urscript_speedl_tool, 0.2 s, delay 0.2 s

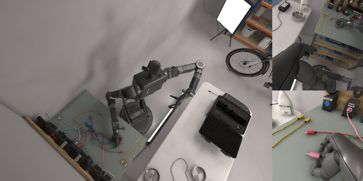R 58 1721 325, 47 85 -25, -39 -5 -92, 14, tips 17 27 107, 17 68 108, 6 43 72, -10 40 62, -21 39 56. L 542 1462 699, -68 66 31, 18 -27 95, 96, tips 15 12 123, 21 -106 124, 4 -106 125, -13 -107 122, -28 -104 102. Base. Camera 1720, 11 87 48, 99 -13 0

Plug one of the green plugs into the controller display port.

speedl(in_tool([-0.001, -0.021, -0.102, 0.00, 0.00, 0.00]), a=5) # right
rq_move(220) # right
set_thumb([0.000, 0.000, 0.000]) # right
set_index([0.000, 0.000, 0.000]) # right
set_middle([0.000, 0.000, 0.000]) # right
set_ring([0.000, 0.000, 0.006]) # right
set_little([0.000, 0.000, 0.000]) # right
speedl(in_tool([0.000, 0.000, 0.000, 0.00, 0.00, 0.00]), a=5) # left
rq_move(0) # left
set_thumb([0.000, 0.000, 0.000]) # left
set_index([0.000, 0.000, 0.000]) # left
set_middle([0.000, 0.000, 0.000]) # left
set_ring([0.000, 0.000, 0.000]) # left
set_little([0.000, 0.000, 0.000]) # left
set_base([0.000, 0.000, 0.00])
